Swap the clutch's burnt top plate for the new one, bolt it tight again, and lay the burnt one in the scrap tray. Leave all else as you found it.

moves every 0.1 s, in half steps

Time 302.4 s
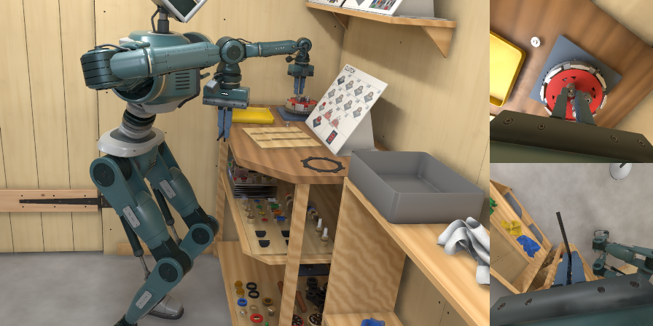C521 R494595542500600500402500517004e424553522 L571615786500600500586500551015e498571775

L500500500500386500500
L500500500499386502500
L500500500500386500500
L500500500500386500500
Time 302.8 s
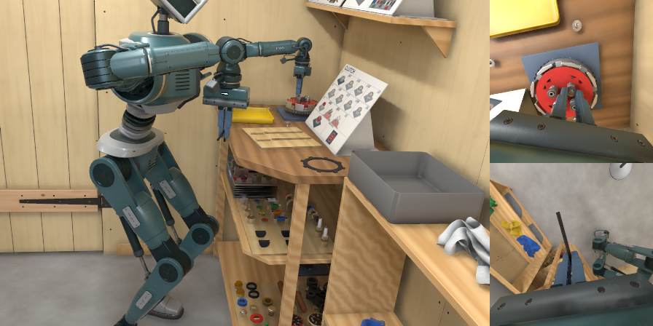C521 R494595542500600500402500517004e424553522 L572615786500600500519500598015e498571775

L500500500500386500500
L500500500500386500500
L500500500500386500500
L500500500500386500500
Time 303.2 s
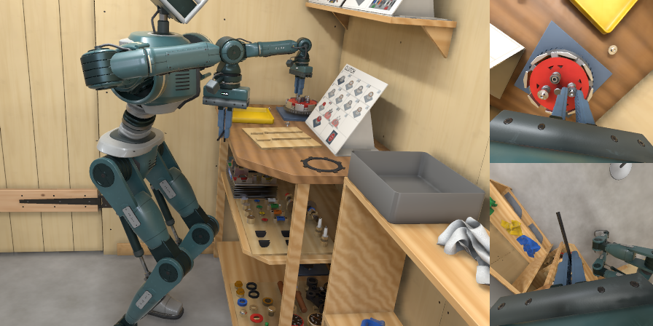C521 R494595542500600500402500517004e424553522 L571615786500600500439500580015e498571775

L500500500499386502500
L500500500499394502500
L500500500500434500500
L500500500500476500500
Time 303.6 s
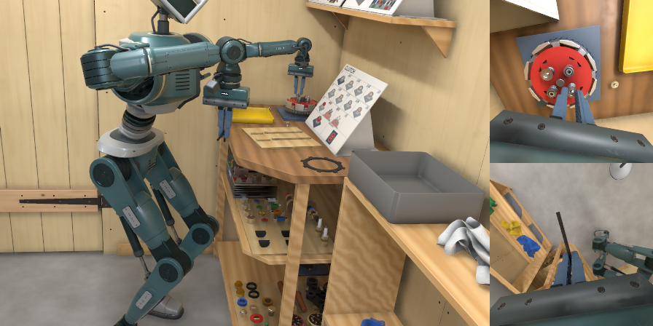C521 R494595542500600500402500517004e424553522 L571615786500600500402500522015e498571775

hold
hold
L500500500500500500484
L500502500
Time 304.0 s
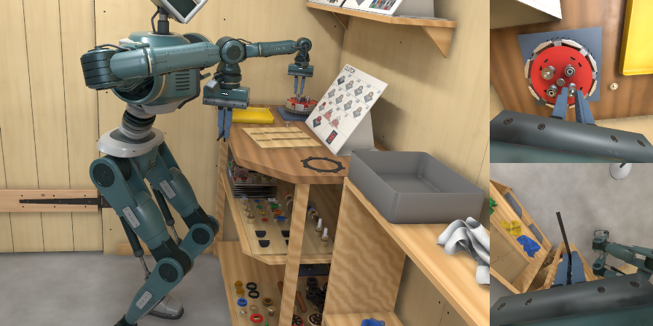C521 R494595542500600500402500517004e424553522 L571615786500600499402500520011e498571775

hold
hold
L502502501500508500500
L502502501500548500500
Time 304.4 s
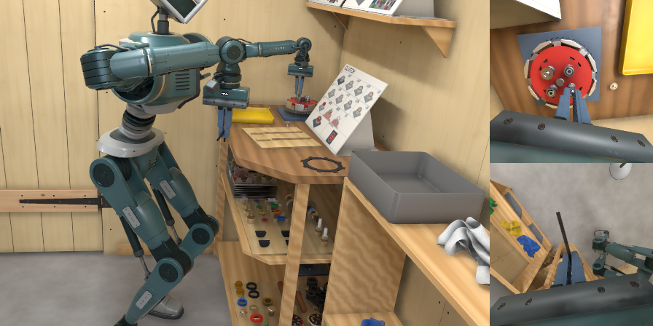C521 R494595542500600500402500517004e424553522 L571615786500600500402500520007e498571775

L502502501501588498500
L502502501501610498500
L502502501501614498500
L502502501500614500500e500492504
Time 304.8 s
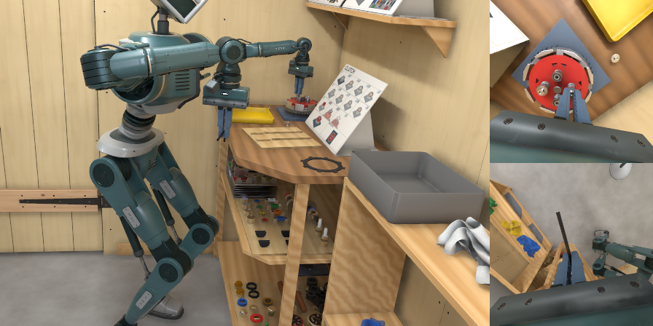C521 R494595542500600500402500517004e424553522 L571615786500600500442500581007e498572775

Re501506498 L502502501500614500500
L502502501498614499500
L502502501499614497500
L502502501499614497500
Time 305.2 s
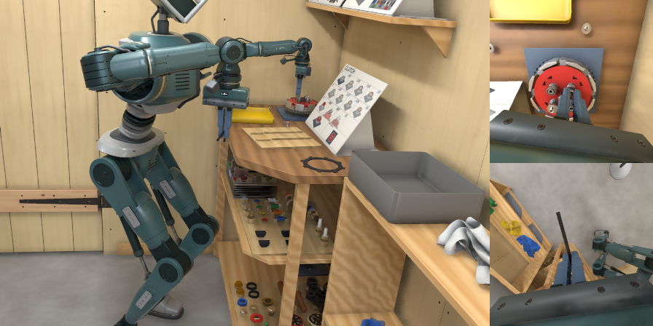C521 R494595542500600500402500518004e424554522 L571615786500600500522500598007e498571775

L502502501500614500500
L502502501500614500500
L502502501500614500500
L502502501499614497500
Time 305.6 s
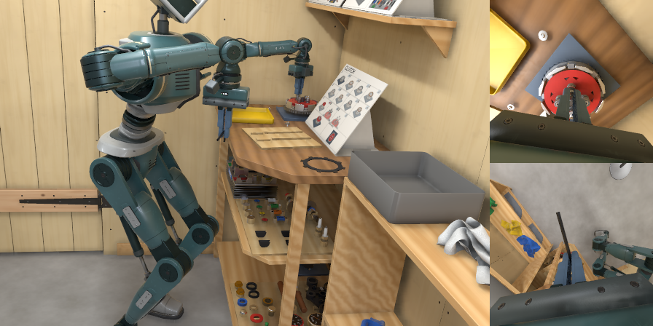C521 R494595542500600500402500518004e424554522 L571615786499600500587500549007e498571775

L502502501498614499500
L502502501500614500500
L502502501501614498500
L502502501501614498500
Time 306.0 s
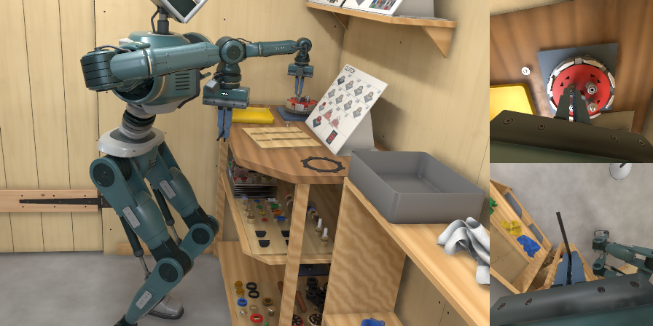C521 R494595542500600500402500517004e424554522 L571615786500600500595500468007e498571775

L502502501500614500500
L502502501500614500500
L502502501500606500500
L502502501500568500500
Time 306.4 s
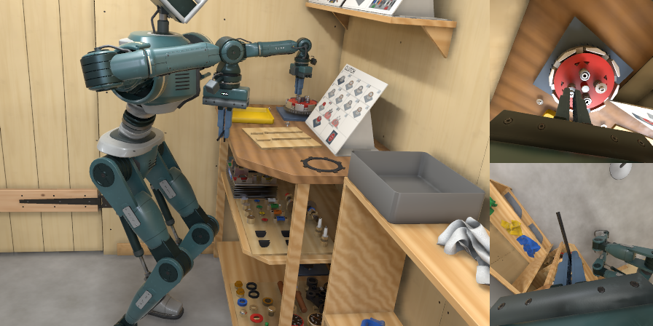C521 R494595542500600500402500517004e424554522 L571615786500600500542500409007e498571775

hold
hold
hold
L502500501500500500511
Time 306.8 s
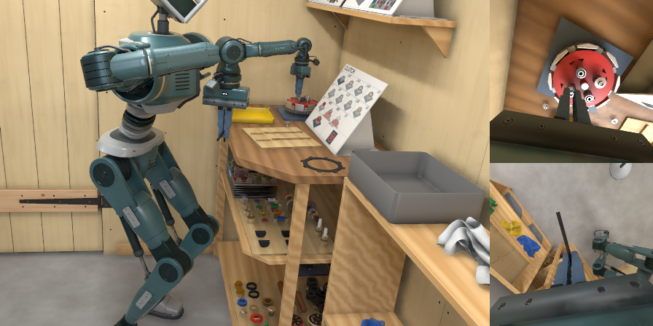C521 R494595542500600500402500517004e424554522 L571615786500600500531500405007e498571775

L502498501
hold
L500494500
L500482500
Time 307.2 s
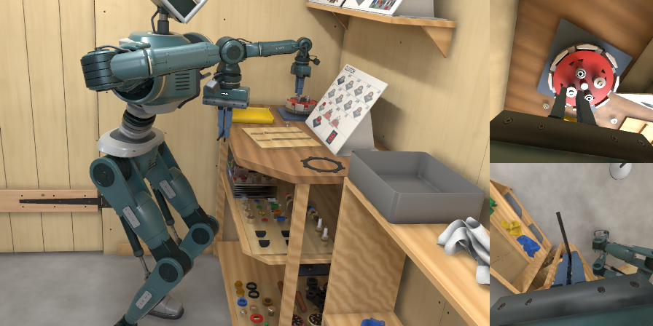C521 R494595542500600500402500518004e424554522 L571614787500600500531500405018e499571775

L498472499500496500500
L493468501500482500500
L486470503500462500500
L477486503500432500500
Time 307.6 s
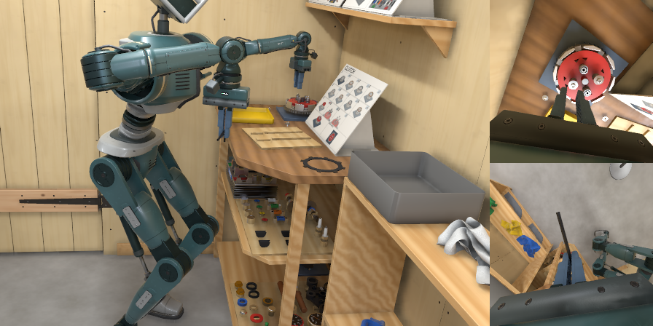C521 R494595542500600500402500518004e424554522 L570608787500600500550500413018e498570775

L471504503500410500500
L467514506500400500500
L467516506500398500500
L467516506500398500500
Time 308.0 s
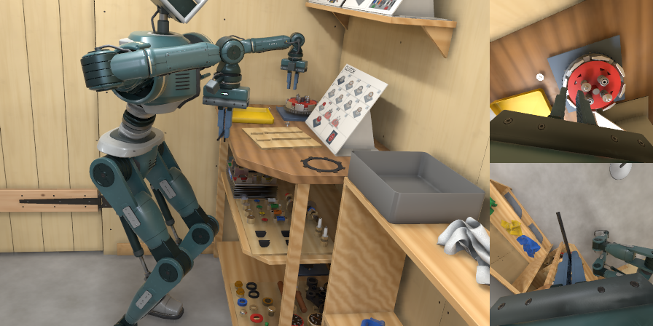C521 R494595542500600500402500518004e424554522 L563611788500600501595500469018e490569779

L467516506500398500500
L465516505498398499500
L465514505498398499500
L467514506499398502500e468496510
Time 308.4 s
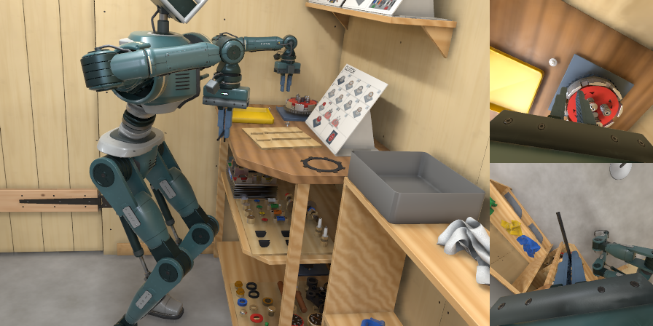C521 R494595542500600500402500518004e424554522 L555614789500600500591500542018e482567782

L467516506499398502500e468498510
L468516504500398500500e466498510
L467514506500398500500
L467516506500398500500
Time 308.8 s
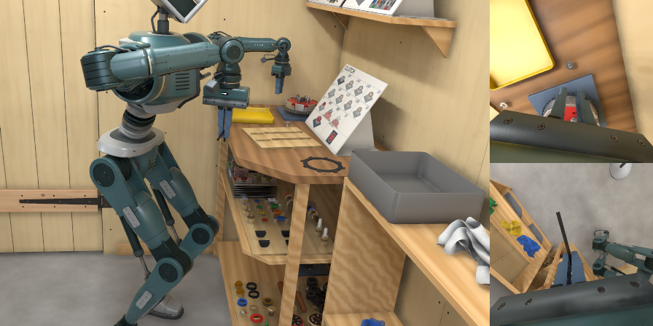C521 R494595542500600500402500517004e424554522 L548617790500600500538500593018e475566783

L467516506499398502500
L470514505500398500500
L472516504500402500500
L475524503500422500500e477502503
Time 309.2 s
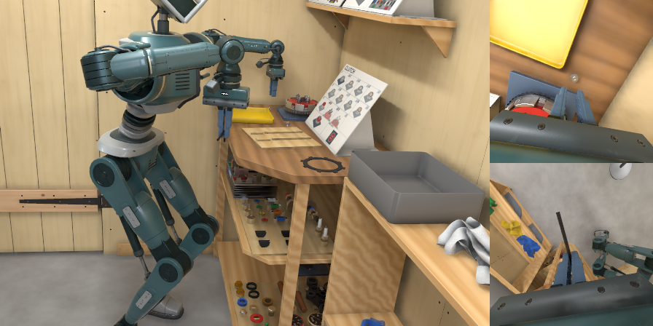C521 R494595542500600500402500518004e424554522 L543620791500600500474500597018e468564784

L479530504500446500500e484500502
L488532502500472500500e491498501
L496528500
L500516500
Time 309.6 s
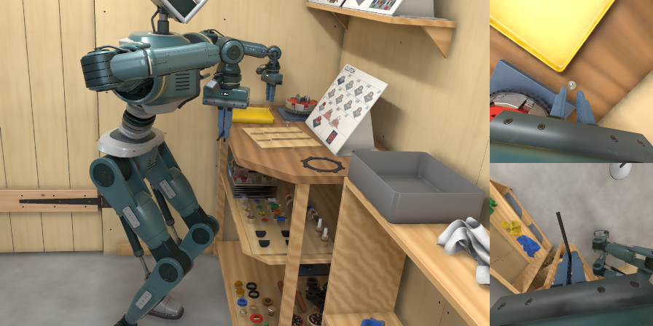C521 R494595542500600500402500518004e424554522 L540627791500600500451500587018e466564785

L500506500500500500500
hold
L500500500
L500502500
L500510500
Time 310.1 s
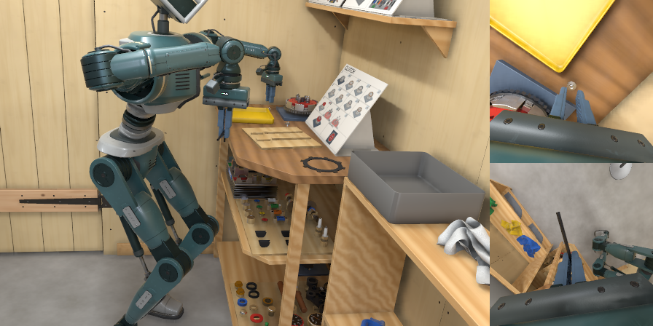C521 R494595542500600500402500518004e424554522 L540628791500600500451500587018e466564784

L500520500
L500526500
L500526500
L500524500
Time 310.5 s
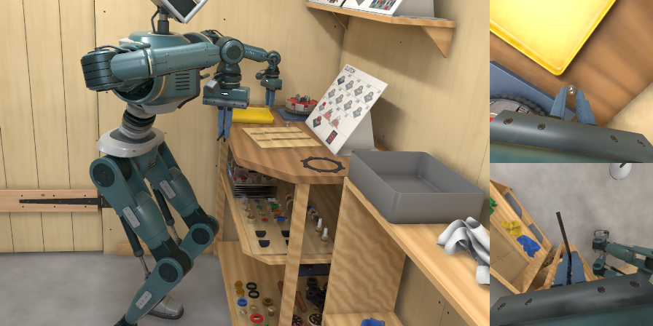C521 R494595542500600500402500517004e424554522 L540633791500600500451500587018e466564784

L500522500
L500514500
hold
hold
